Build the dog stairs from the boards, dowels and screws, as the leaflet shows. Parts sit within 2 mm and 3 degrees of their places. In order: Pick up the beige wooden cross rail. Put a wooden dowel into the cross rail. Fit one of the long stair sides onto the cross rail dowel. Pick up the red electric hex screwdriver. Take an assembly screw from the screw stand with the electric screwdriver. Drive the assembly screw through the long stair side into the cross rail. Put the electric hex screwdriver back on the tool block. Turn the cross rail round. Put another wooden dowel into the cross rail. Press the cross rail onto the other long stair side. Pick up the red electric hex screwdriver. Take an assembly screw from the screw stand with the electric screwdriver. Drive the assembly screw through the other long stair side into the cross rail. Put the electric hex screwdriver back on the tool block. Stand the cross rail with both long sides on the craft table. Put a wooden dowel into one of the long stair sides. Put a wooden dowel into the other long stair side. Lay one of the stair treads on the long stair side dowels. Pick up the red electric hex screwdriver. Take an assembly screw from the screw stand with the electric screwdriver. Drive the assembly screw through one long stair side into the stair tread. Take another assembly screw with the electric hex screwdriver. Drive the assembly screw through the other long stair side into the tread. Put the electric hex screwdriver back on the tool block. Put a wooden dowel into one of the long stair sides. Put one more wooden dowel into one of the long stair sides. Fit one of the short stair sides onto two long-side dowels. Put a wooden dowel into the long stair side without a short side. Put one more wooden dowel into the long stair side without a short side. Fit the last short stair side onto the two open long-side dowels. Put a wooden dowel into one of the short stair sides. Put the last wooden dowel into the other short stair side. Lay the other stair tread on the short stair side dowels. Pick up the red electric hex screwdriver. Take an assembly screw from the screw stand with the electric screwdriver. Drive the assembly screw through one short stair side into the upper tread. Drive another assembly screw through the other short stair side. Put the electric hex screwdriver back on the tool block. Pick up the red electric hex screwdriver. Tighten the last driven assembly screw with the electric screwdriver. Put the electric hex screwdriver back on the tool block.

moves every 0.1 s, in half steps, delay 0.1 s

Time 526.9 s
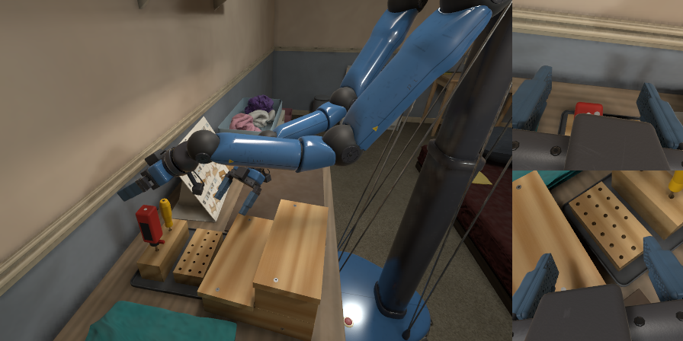C531 R480626406448566445424494564094e578566475 L423594388417554513521509597094e552566388

hold
hold
L500500500
hold
hold
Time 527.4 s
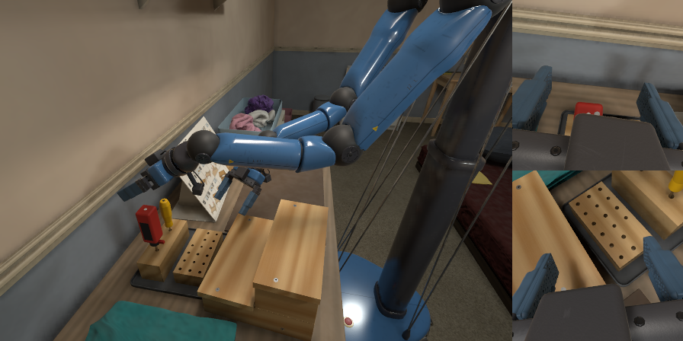C531 R480626406448566445424494564094e578566475 L423595388417554513521509597094e551566388

hold
L500500500
hold
hold
hold
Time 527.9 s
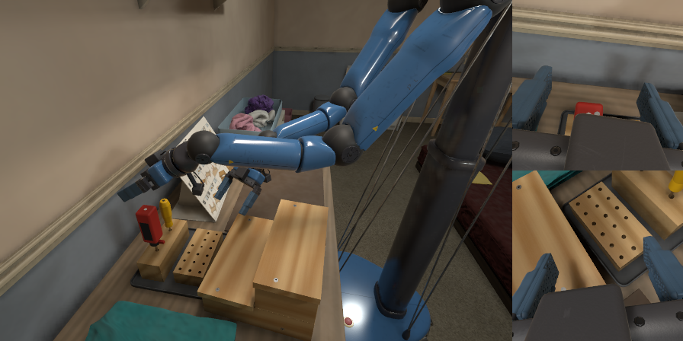C531 R480626406448566445424494564094e578566475 L423595388417554513521509597094e551566388

done
